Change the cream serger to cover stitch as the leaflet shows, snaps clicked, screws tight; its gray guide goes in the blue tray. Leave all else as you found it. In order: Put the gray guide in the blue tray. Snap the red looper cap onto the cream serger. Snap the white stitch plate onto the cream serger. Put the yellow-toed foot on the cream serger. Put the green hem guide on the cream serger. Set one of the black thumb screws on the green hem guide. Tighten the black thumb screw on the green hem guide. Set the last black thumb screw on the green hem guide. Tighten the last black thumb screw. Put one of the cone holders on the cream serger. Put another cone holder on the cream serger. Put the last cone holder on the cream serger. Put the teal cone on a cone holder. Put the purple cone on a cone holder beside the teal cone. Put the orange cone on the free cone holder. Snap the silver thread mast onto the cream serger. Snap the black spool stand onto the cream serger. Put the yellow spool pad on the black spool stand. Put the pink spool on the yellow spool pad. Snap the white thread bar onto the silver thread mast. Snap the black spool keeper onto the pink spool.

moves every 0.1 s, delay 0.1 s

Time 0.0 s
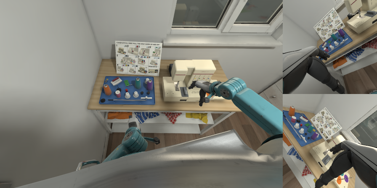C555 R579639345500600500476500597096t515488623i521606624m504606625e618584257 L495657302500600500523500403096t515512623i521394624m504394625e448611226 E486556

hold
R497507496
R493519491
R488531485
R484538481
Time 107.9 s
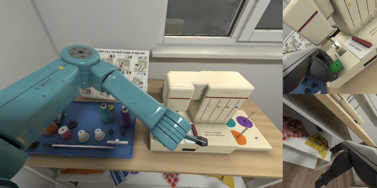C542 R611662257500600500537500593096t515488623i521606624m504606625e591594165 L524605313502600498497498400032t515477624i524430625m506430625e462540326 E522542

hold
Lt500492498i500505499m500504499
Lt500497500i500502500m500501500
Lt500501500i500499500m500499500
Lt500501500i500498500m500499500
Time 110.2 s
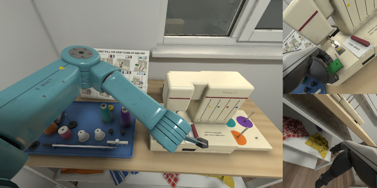C542 R611662257500600500537500593096t515488623i521606624m504606625e591594165 L524605312502600498496498400043t515482625i524424626m506424625e462540326 E522542

hold
hold
hold
L495487499499498500500t500494500i500505500m500505500
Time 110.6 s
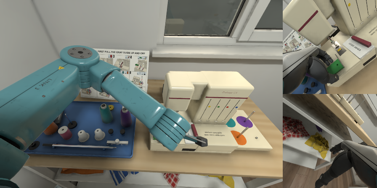C542 R611662257500600500537500593096t515488623i521606624m504606625e591594165 L524605313502600498496498400043t515482625i524424626m506424625e462540326 E522542

L488476499497495501500e490477502
L474474499494491502500t500498500i500502500m500502500e480470502
L462480500492487503500t500494499i500503499m500503499e471471501
L454494505494483502500t500499500i500502500m500502500e466481500
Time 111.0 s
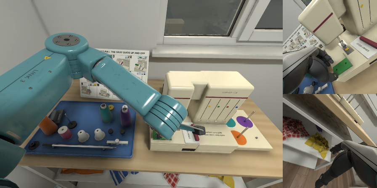C542 R611662256500600500537500593096t515488623i521606624m504606625e591594165 L516596312501600492506492400035t515478625i524428626m506428625e457532327 E522542

L451508509498481501500t500495499i500503499m500503499e465496500
L452519512502481501500t501491498i499505499m500504499e466509501
L453526515504481502500t500501500i500500501m500500501e469516500
L455528517505482502500i500498501m500499501e471518498
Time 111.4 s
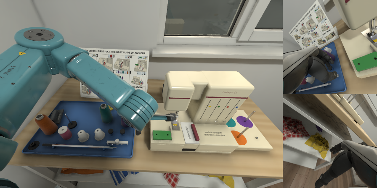C542 R611662256500600500537500593096t515488623i521606624m504606625e591594165 L496600316502600491533491406024t516471623i523433624m506432624e442529327 E522542

L456528516505482502500e470518497
L456525516505482502500i500499500e470515495
L458520515504482502500e470510494
L466512511502486501500
